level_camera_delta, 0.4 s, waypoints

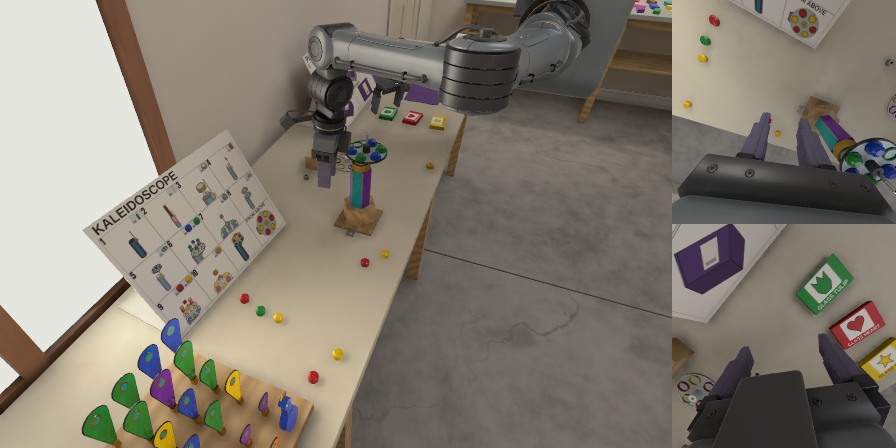R 178 685 1402, -11 98 15, 84 1 55, 94. L -24 542 763, -6 100 2, 22 -1 97, 38. Base. Camera 778, 0 67 74, 100 1 0

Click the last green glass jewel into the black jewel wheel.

R500500500500500500500 L424600393501478508500 B500500500
